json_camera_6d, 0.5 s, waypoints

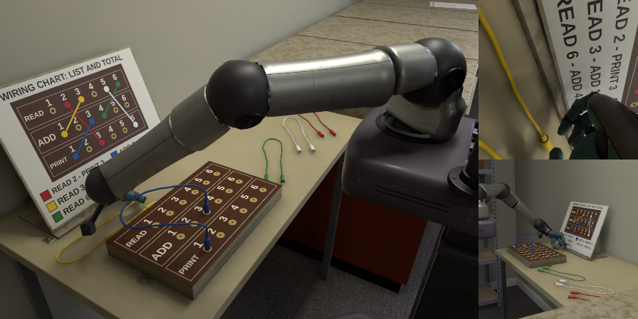R -260 91 986, 45 32 83, -77 -34 55, 8, tips 17 31 106, 18 63 108, 7 43 74, -10 40 66, -21 39 59. Base. Camera 612, 0 -85 -52
{"arm": {"position": [-0.260, 0.091, 0.986], "rotation": [-0.456, 0.885, -0.094, -0.766, -0.336, 0.548], "gripper": 0.008, "thumb": [0.017, 0.031, 0.106], "index": [0.018, 0.063, 0.108], "middle": [0.007, 0.043, 0.074], "ring": [-0.010, 0.040, 0.066], "little": [-0.021, 0.039, 0.059]}, "base": [0.000, 0.000, 0.000]}

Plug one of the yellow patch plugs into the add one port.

{"arm": {"position": [-0.264, 0.102, 0.996], "rotation": [-0.463, 0.882, -0.093, -0.760, -0.340, 0.554], "gripper": 0.009, "thumb": [0.017, 0.030, 0.106], "index": [0.018, 0.063, 0.107], "middle": [0.007, 0.043, 0.074], "ring": [-0.010, 0.040, 0.066], "little": [-0.021, 0.039, 0.059]}, "base": [0.000, 0.000, 0.000]}
